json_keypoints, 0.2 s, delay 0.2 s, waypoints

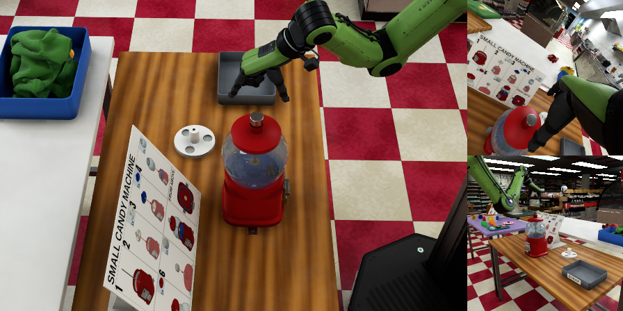R 514 -282 393, 0 0 -100, 86 -51 0, 71, tips 15 -12 123, 15 104 124, 6 44 77, -10 39 69. Base. Camera 993 611 1406, -27 -58 -77, -91 42 1
{"arm": {"points": [514.5, -282.3, 512.8, 475.3, -258.8, 392.9, 553.6, -305.4, 392.8], "thumb": [15.2, -12.3, 123.0], "index": [15.3, 103.7, 124.4], "middle": [5.9, 43.8, 77.2], "ring": [-10.0, 39.0, 69.4]}, "base": [0.0, 0.0, 0.000]}

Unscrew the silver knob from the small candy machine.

{"arm": {"points": [514.5, -282.4, 497.1, 484.5, -264.5, 377.1, 544.6, -300.8, 377.2], "thumb": [15.2, 3.0, 124.6], "index": [15.3, 87.6, 125.5], "middle": [6.0, 43.9, 74.5], "ring": [-10.1, 40.2, 65.7]}, "base": [-0.3, 0.0, 0.000]}
